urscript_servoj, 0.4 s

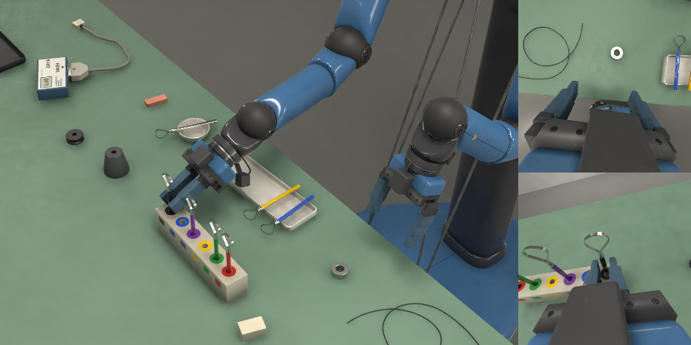R joints -19 25 73 -24 -36 26, 762 -43 76, 90 5 -42, 6 -100 0, 20. L joints 6 0 132 3 -109 -5, 464 248 96, 39 0 -92, 0 -100 0, 94. Torso joints 635. Camera 1256 1006 1227, -40 -61 -68, -83 55 0
servoj([-0.3230, 0.4351, 1.2696, -0.4142, -0.6262, 0.4577]) # right
rq_move(202) # right
servoj([0.1089, 0.0023, 2.3040, 0.0441, -1.9047, -0.0844]) # left
rq_move(0) # left
set_torso([0.635])

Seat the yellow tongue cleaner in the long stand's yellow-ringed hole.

servoj([-0.3269, 0.4270, 1.3126, -0.3790, -0.6941, 0.4198]) # right
servoj([0.1090, 0.0019, 2.3049, 0.0442, -1.9048, -0.0845]) # left
